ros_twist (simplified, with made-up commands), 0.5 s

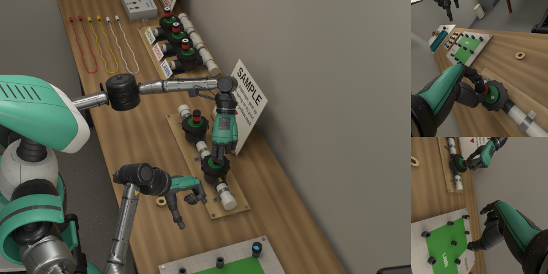R 469 -250 247, 32 -39 -87, 77 64 0, 56, tips 15 -2 124, 15 95 125, 6 43 74, -10 40 66, -21 39 59. L 628 28 137, -1 0 -100, 34 94 0, 20, tips 17 -30 124, 23 -64 125, 6 -64 125, -10 -43 56, -22 -41 51. Base. Camera 230 -1069 1317, 22 69 -69, 96 -28 3

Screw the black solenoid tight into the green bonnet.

right_twist: {linear: {x: 0.000, y: 0.000, z: 0.000}, angular: {x: 0.00, y: 0.00, z: 0.00}}
right_gripper: {position: 0.057}
right_thumb: {thumb_x: 0.000, thumb_y: 0.000, thumb_z: 0.000}
right_index: {index_x: 0.000, index_y: 0.000, index_z: 0.000}
right_middle: {middle_x: 0.000, middle_y: 0.000, middle_z: 0.000}
right_ring: {ring_x: 0.000, ring_y: 0.000, ring_z: 0.000}
right_little: {little_x: 0.000, little_y: 0.000, little_z: 0.000}
left_twist: {linear: {x: -0.001, y: 0.000, z: 0.000}, angular: {x: -0.01, y: 0.00, z: -0.14}}
left_gripper: {position: 0.004}
left_thumb: {thumb_x: -0.002, thumb_y: 0.024, thumb_z: 0.010}
left_index: {index_x: 0.002, index_y: -0.011, index_z: 0.004}
left_middle: {middle_x: 0.002, middle_y: -0.012, middle_z: 0.004}
left_ring: {ring_x: 0.000, ring_y: 0.000, ring_z: 0.000}
left_little: {little_x: 0.000, little_y: 0.000, little_z: 0.000}
cmd_vel: {linear: {x: 0.000, y: 0.000}, angular: {z: 0.000}}
